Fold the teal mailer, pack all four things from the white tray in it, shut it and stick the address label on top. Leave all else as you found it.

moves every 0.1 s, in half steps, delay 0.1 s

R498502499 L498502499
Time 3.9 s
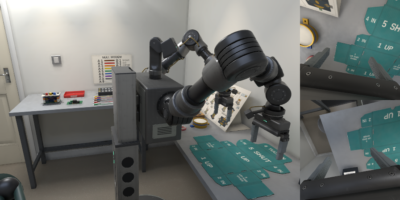C519 R604605413500600500473500596110e552517378 L602621525500600500527500404110e558515562

hold
R497502497502500499500
R495502494504500499500
R494502492507502498500 L496500499
R495502490509502496500
R495504488512502495500
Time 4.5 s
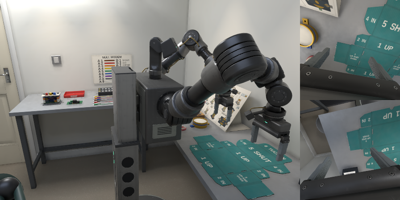C519 R603605412501600503474497596110e550519376 L602621525500600500527500404110e558515562

R495508488516500494500
R496512491518500495500
R495514494521500493500
R497516497523498492500
R499518504526496491500
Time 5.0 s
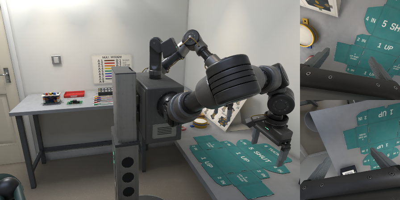C519 R603608411506598521473481594110e542533363 L602621525500600500527500404110e558515562

R501522511528492491500
R504524522529490492500
R508524531529486492500e514586467
R511524543530484490500e527596472
R514522554531478488500e540604478
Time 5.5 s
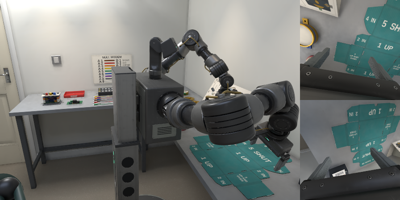C519 R605613417510588546462461584110e541554354 L602621525500600500527500404110e558515562

R517518565529474487500e554602486
R517512578529470486500e567600499
R518506589527468485500e581598509
R516496594524466482500e592592520
R515490600520464481500e601580531 Le508508502
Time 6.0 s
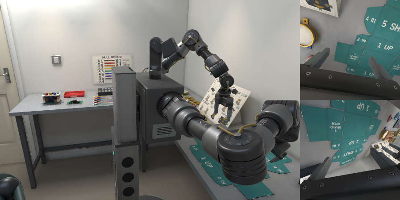C519 R610615435506575566440450562110e550571352 L602621525500600500527500404110e558515562

R512482603518460480500e604562543
R509472607515458477500e612542551
R504470607511458476500e612524559
R498468601507460477500e602504565
R493464596503460476500e598486570
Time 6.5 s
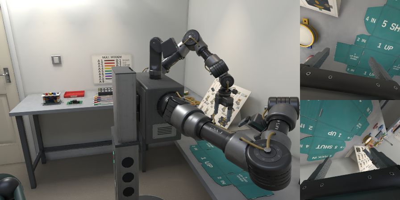C519 R613609463492565575413459526110e578583365 L602621525500600500527500404110e558515562

R488462590501460475500e592472572
R486464583499462475500e583466572
R483466574497466474500e567454569
R482470563493470475500e559448569
R482472555492472477500e548440566
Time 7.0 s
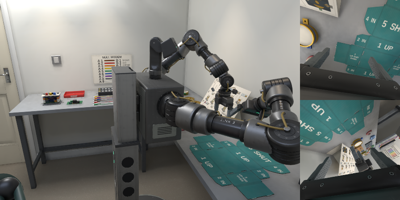C519 R610600484483570569402480497110e596573381 L602621525500600500527500404110e558515562

R484476547492474479500e540444562
R484478541491478481500e532446555
R484484533491480481500e525452551
R486486527492484483500e518456545
R489488522493486488500e514462537
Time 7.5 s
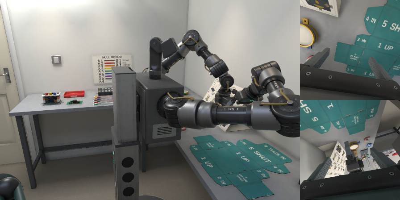C519 R607595493483578561402494480110e602562391 L602621525500600500527500404110e558515562

R492490514495490490500e510470530
R493494510496494493500e508480523
R494498505499496496500e504490514
Re504498509
hold
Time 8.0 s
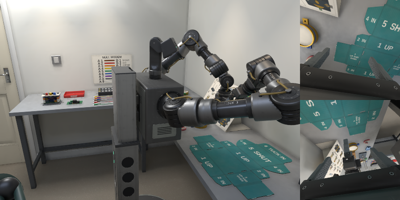C519 R606593496484581557404500473110e603554397 L602621525500600500527500404110e558515562

hold
hold
hold
R494502500
hold
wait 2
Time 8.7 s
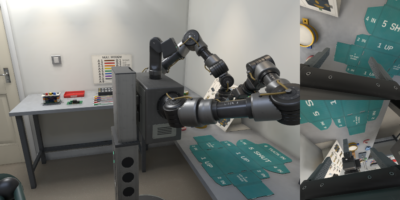C519 R606593496484581557404500473110e603554397 L602621525500600500527500404110e558515562

R496498499 L498500499
R496492499e506492508 L498492499e507498498
R498480499e506480508 L498480499e507486498
R498468499e506468508 L496466499e508472500
R496458499e506458508 L496458501e508464500
R496448499e504452507 L496448501e506458502
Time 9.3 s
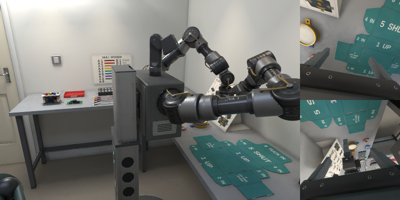C519 R606587496484581557404500473110e603548397 L602614525500600500527500404110e558508562

R496442499e504448509 L498444499e502456501
R496446501e504450509 L498448499e504458499
R496452501e505454510 L498452499e506460500
R498454499e505456510 L496454499e508462500
R498454499e506456508 L498454499e508462500
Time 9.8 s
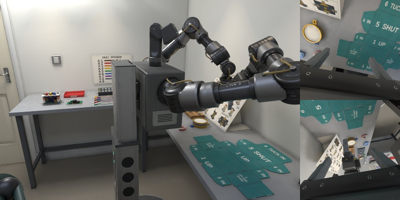C519 R606573496484581557404500473110e603535397 L602601526500600500527500404110e557496562

R498456499e506454508 L498454499e508462500
R496456499e506456508 L498456499e509462498
R496456499e506456508 L496456499e509462498
R496454499e506454508 L496454499e508462500
R498456499e506454508 L496454499e508462500
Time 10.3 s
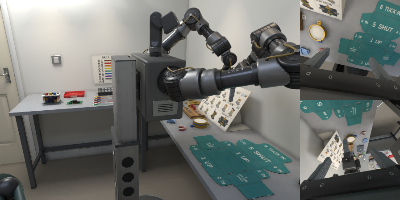C519 R606563496484581557404500473110e603526397 L602590526500600500527500404110e557486562

R496454501e505454510 L498454499e508462500
R496452501e505454510 L498454499e509462498
R496452499e505454510 L498454499e508462500
R498458499e506456508 L496458499e509464498
R496466499e506460508 L496464499e513468499
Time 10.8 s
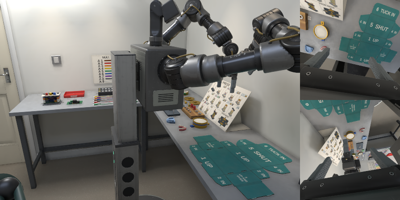C519 R606550496484581557404500473110e603512397 L602577525500600500527500404110e557472562

R496476499e507470506 L496476499e515476498
R496488499 L498488499
L498498499
hold
R498498499
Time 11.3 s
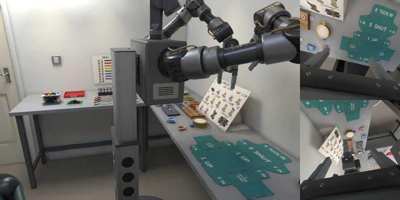C519 R606547496484581557404500473110e603508396 L602574525500600500527500404110e558468562

hold
hold
L492502514500456500460e523522536
L486506527500412500500
L483508539500388500500
L483508539500388500500
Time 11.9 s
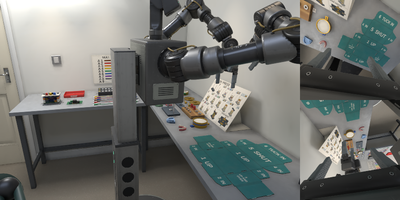C519 R606546496484581557404500473110e603508396 L601574528500600500553500415095e560470568

L483508537500386500500
L484506533500386500500
L482508532500386500500e509520546
L484508535500386500500e506518543
L483508537500386500500
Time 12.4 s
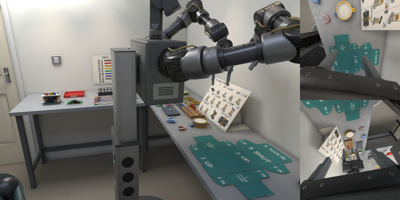C519 R606546496484581557404500473110e603508396 L598576537500600499600500498070e562474582

L484506535500386500500
L484506535500388500500
L482508534500386500500e502520542
L484508535500386500500e501518540
L484508535500386500500e500520537
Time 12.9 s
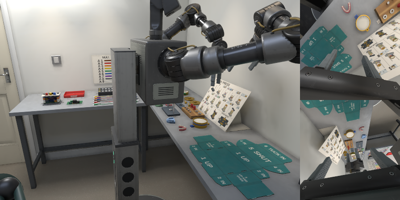C519 R606546496484581557404500473110e603508396 L594578546500600499556500583070e562478594

L484508535500386500500e499522539
L482508534498388501500e498522543
L481506528487398511500e492532562
L483506522474408517500
L484506520467414520500
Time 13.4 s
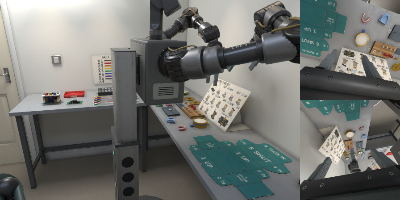C519 R606546496484581557404500473110e603507396 L591579555499600496464503593070e560482606

L486504521465416519500
L486504519465418519500
L487502517465416519500e449564596
L489502516465416519500e443562590
L491502518465418519500e436564584
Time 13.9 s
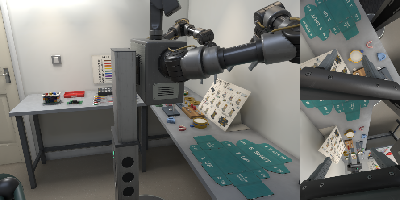C519 R606546496484581557404500473110e603508396 L588580560497593464409513541070e550497632

L492502521463416519500e430568577
L494502521466422517500e432558563
L496500513478450510500e458538536
L497502503493480504500
hold
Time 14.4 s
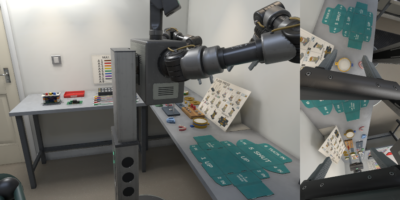C519 R606546497484581557404500473110e603508396 L586580565515581443403501475070e533510650

hold
hold
hold
hold
L492500500
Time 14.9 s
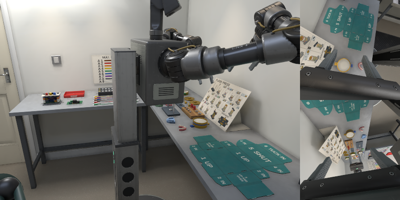C519 R606546496484581557404500473110e603508396 L587580565516581443404500473070e532510650

hold
hold
L499502498
hold
hold
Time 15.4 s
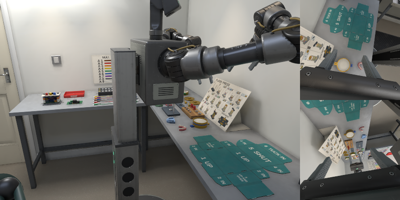C519 R606546496484581557404500473110e603508396 L586580565516581444404501474070e532510650

B500500502
B500500510
B500500522
L496500501 B500500534
R494500505 B500500545
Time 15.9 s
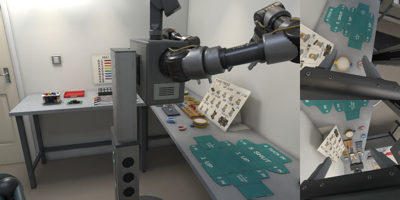C519 R606546501482580556405500469110e609508403 L584580568518581444405500470070e524510652

L494502505 B500500555
R495500503 B500500563
L496502499500498500500 B500500570
L496500499 B500500574
R496502499 B500500578
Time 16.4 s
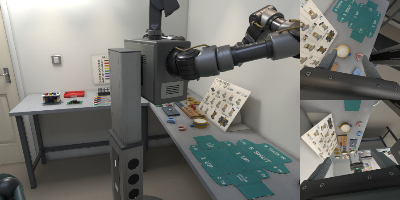C519 R603546527470581551414500449110e629508434 L566581588530581450414500449070e486511656

B500500579
B500500578
B500500575
B500500570
B500500563
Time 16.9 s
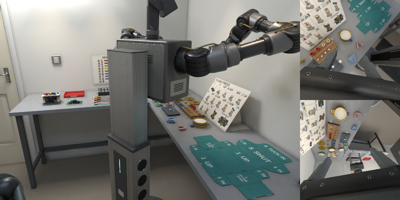C519 R591546559456581540432500426110e642508476 L537581606544581461433500426070e443511649

L502500494 B500500556
B500500546
R501500496 B500500535
R502500494 B500500523
L503500497 B500500511
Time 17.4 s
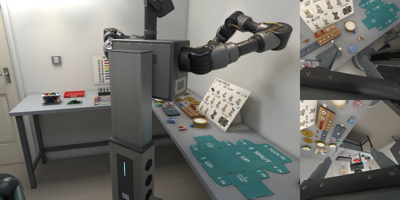C519 R579546575450581531446500416110e644508500 L518580613550581469447500415070e420511639

R505502497 L507502498500502500500 B495500502
B485501499
B471501498
B460500500
B449500503
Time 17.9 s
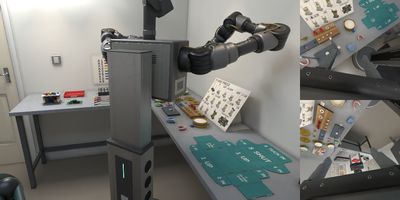C519 R578547573449581530447499415110e641508495 L517582610549581468446499416070e418511634

R477490471503500497500 B442500502
R485494481 B437500501
R496498493 B436500501
B439500501
B445500500
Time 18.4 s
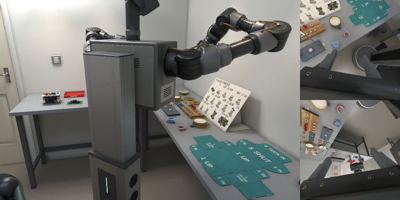C519 R558545542451581532447501415110e625507469 L497580580551581470447501415070e400511608

B452500500
B462500500
B474500500
B488500500
B498500496
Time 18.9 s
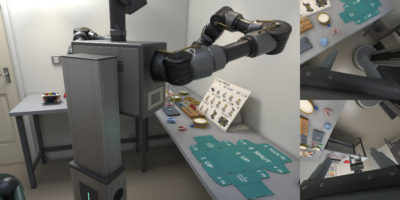C519 R545545522450581532447501415110e612507449 L485580560550581470447501415070e388511587

B501500486
B501500473
B500500462
R497496482 B500500453
B499500444
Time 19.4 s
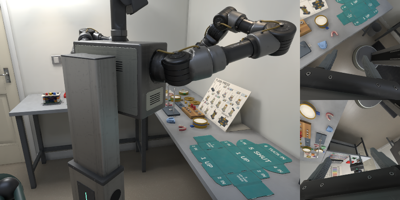C519 R552546517453581535440500420110e611507433 L495581559547581465440500420070e403511594

L502502499 B500500436
B500500431
B500500426
L499500496 B499500420
B500501419
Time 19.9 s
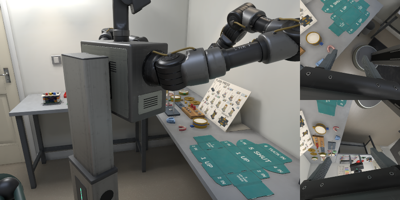C519 R567546491463581546422500437110e602507393 L522581546537581454422500437070e442511603

R496500493500502500500 B500500420
B500500422
B500500426
B501500431
B501500437
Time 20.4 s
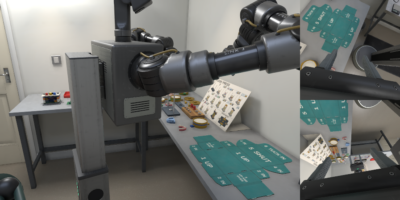C519 R574546458478581554407500463110e580508355 L546581524522581446407500462070e486511601

B500500444
R496500499 B500500453
L496500501 B500500464
B500500475
R496502505500498500500 L495502503 B500500486
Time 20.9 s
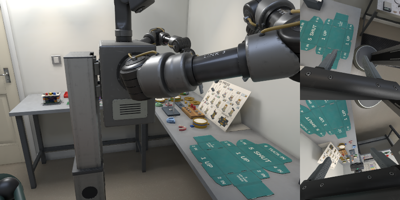C519 R573546437488581558402500480110e564507337 L558580507512581443402500479070e510511595

L495502503
hold
hold
R496500499
hold
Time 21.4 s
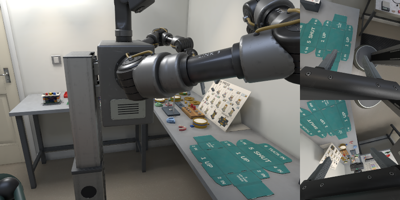C519 R573546436488581558402500481110e563508337 L559581506512581442402500481070e511511595

hold
hold
R513544504500500500460 L515540498500498500500
R531584507500498500500 L532580497
R545610509 L545604496500496500500
R550610508 L549602496500496500500e548558477
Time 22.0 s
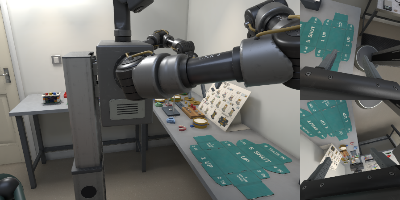C519 R577556437488581557402500480099e566515338 L562590506512581442402500480070e517519593

R543610508 L545602494500496500500e547558474
R540606507501498498500 L537592496500496500500e544554471
R537606509 L521560498e528540481
R541606510e520550531 L509524498501498498500
R541608510
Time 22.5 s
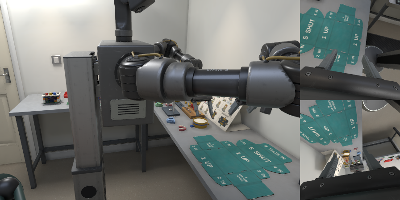C519 R588584440487581557402499478070e571530343 L572611505513581442403500477070e524529589

R543604508501498498500
R541608508
R540602507
R524566505
hold
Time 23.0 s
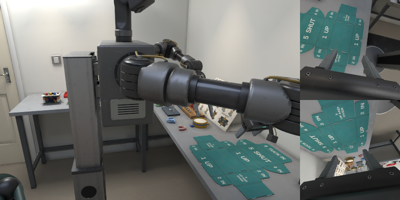C519 R599610442486581557403500477070e574542350 L572611505514581443403500477070e524528589

hold
hold
hold
R500500500
L501500498
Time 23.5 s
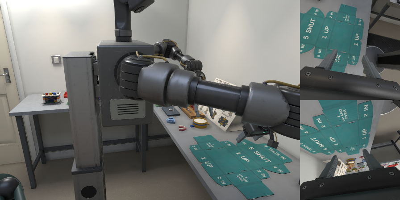C519 R600611442487581557403500477070e574542350 L572611505514581443403500477070e524528589

R501500498 L501500496
hold
hold
R496500499
hold
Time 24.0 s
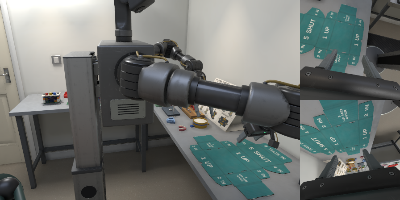C519 R600611442487581557403500477070e574542350 L573611504514581443403500477070e525528588

R509520496490500497460 L510516507508500502460
R532556489474500495460 L531544522522500504460
R553584484461500491460 L553566534531500507460
R560594480457500490460 L562576539535500508460
R560594480455500489460 L561576541535498508460
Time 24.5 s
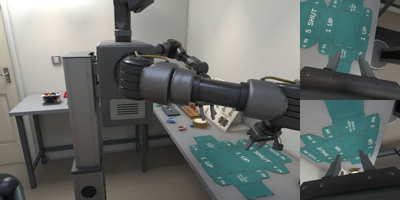C519 R609624439491592538403500477035e579542364 L582622510510590458403500477035e534529579

R559594477455500489465e523512636 L557574539537498509465
R557592477453500489500 L555572539537500509500
R557590477454500487500 L557570539538500507500
R544570484463500489500 L559572542536500506500
R521536492 L561572543535500508500e548570377
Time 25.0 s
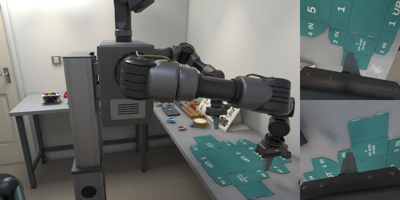C519 R624646435499600503403499477000e582548396 L597640521503599487403500477000e549535556

R504528495 L545574530529500506500e533592387
R494554492 L518580511
R491566495 L498572501
R491546502 L494548500
R486520504498500499500 L491524495e500534477
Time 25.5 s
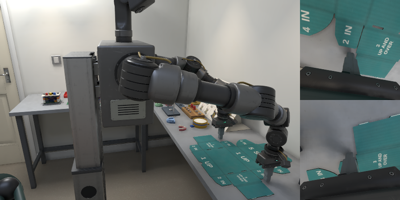C519 R625657434500600500403500477000e579556402 L604657524499600500403499477000e553552540

R477506506 L485508485e500522485
R462504503 L469502478
R446504493 L450502477
R431502486 L437502482
R426502483 L428502483
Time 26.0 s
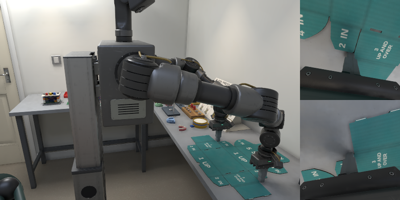C519 R617658434500600500403500477000e581556394 L596658521500600500403500477000e551552547

R440502485 L439502487
R465502490 L467502492
R490490493 L490490499
R504468495 L503468505
R501458513506500502540 L492456491499500496540
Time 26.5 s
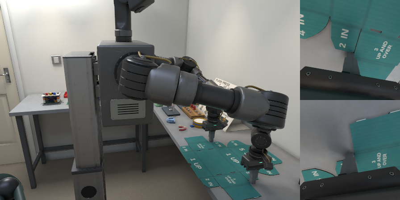C519 R610655432500600500403500477000e581554387 L589655520500600500403500477000e549550552

R481468544514500502540e505484512 L462460458498498485540
R465482569520500504540 L441470431496498478540e491490522
R462486583522500504540 L434472418495498476540e497492510
R462488583523500507540 L436474419495500476500
R462488581523500507540 L437472417495500476500
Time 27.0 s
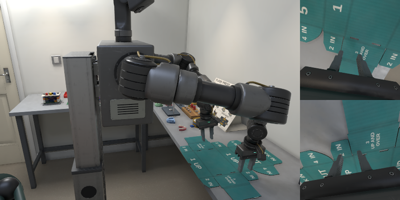C519 R603650448496599515403500477055e581553388 L577647505517598497404516476050e548546557

R466496574522500504540 L434482420494498477500
R470510566520500504527 L430496424495498480500
R476520562518500503500 L427510429497498482500
R477526558515500504500 L429514429497498482500e520536418
R483526543512500503500 L429514429497498482500e520534402
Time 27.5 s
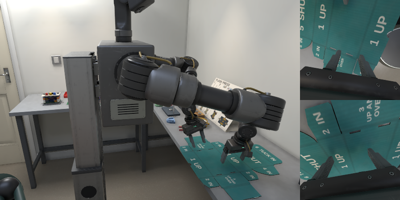C519 R597652466493595531403500477096e580560392 L560646486535593493409532473050e552553543

R491528518 L427512429499498483500e522520367
R496528499 L435530435499496487500e513524368
R498530493 L457560448
R497524495 L476566468501498498500e482568484
R497524495498500499500 L490540491e485546516
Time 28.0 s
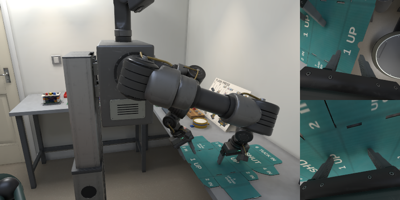C519 R596656468492594534403500477096e578563394 L547655471543590493413540472050e553564517

Le496512520
hold
hold
hold
hold
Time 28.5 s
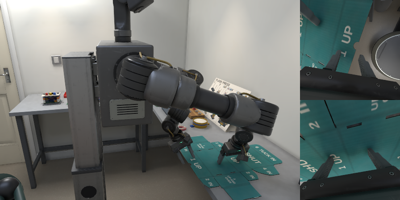C519 R596656468492594534403500477096e578563394 L547657472544590493413540472050e552566518

hold
L500502500
L500502500
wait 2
L515506504
L527508506
